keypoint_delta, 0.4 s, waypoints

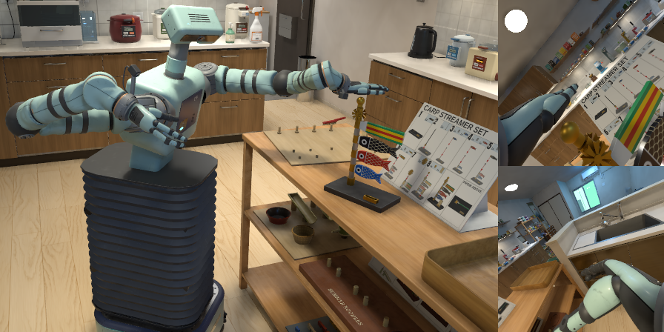R -150 389 1127, 85 39 35, 28 21 -94, 81, tips 13 -10 103, 18 89 104, 3 90 105. L 389 446 1562, 42 89 18, -80 46 -39, 25, tips 47 -87 63, 22 -121 81, 3 -129 86. Base. Camera 732, 1 39 92, 100 -3 0

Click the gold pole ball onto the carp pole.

R500500501501499500501499500 L501521497499501505505495507t499501501i500500500m500500500 B500500500
